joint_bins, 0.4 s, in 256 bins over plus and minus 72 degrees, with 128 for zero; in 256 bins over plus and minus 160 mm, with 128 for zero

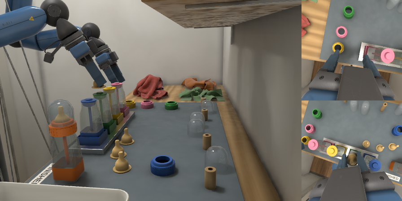R joints -28 -13 121 0 -80 1, 410 -40 188, 42 21 -88, 46 -89 0, 31. L joints 3 -25 121 2 -70 -3, 382 228 139, 45 0 -90, 2 -100 1, 75. Torso joints 822. Base. Camera 700 -764 306, -18 95 -24, 98 17 -5

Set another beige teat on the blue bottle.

128 128 128 128 128 128 77 142 140 105 127 130 131 203 128 128 128 128
